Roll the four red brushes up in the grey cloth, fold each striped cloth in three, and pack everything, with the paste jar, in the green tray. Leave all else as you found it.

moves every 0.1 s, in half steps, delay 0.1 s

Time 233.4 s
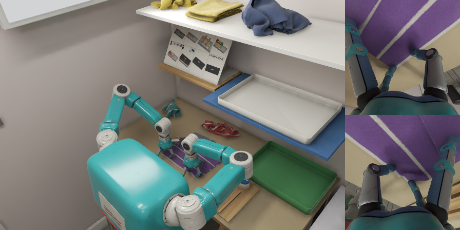C536 R504781511500600500569501428032t500476621i590500614m500521620r408500612e555718461 L470782547500600500569500428041t500526622i595500610m500472622r405500609e413697581

Rt500515494i496500503m500483493r505500504 Lt500485494i495500504m500523490r505500504
R500498497t500511496m500489496r505500504 L499498499t500487495i495500504m500518492r505500504
Rt500506499i498500501m500493499r504500503 Lt500492497i495500504m500511496r505500504
Rt500505500m500495500 Lt500509506i506500495m500488509r494500496
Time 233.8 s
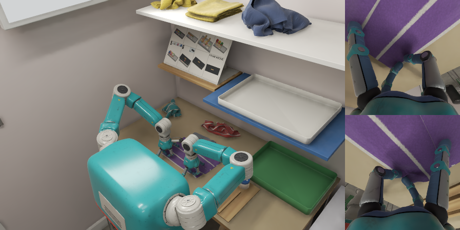C536 R504782511500600500569500427001t500491616i585500618m500505614r414500617e555719461 L470782547500600500569499428002t500510616i589500614m500495613r411500614e413697581

Rt500505499m500494499 L500496500t500507507m500489510
Rt500509497m500491497 Lt500504506m500492508
Rt500510497m500490496 Lt500497502m500500502
Rt500511496m500489495 Lt500493501m500502501
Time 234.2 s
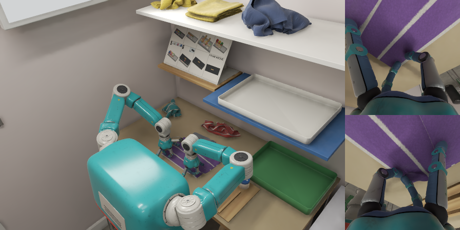C536 R504782511500600500569500427000t500492619i582500619m500504617r415500617e555718461 L470781547501600500569499428015t500514623i596500609m500486622r404500609e413697581

Rt500512494m500487493 Lt500492501m500504501
Rt500513493m500486492 Lt500498500
Ri503500498m500485491 L497504503501500501500m500505500
Lm500506500
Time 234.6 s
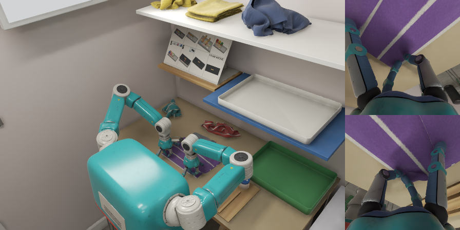C536 R504781511500600500569500427000t500493621i581500620m500505619r415500617e555718461 L470781547501600500569499428009t500512624i596500609m500490624r404500609e413696581

Lm500506499
Lt500496498m500504498
Lt500490495i497500502m500513492r503500502
Lt500485491i495500504m500520486r505500504
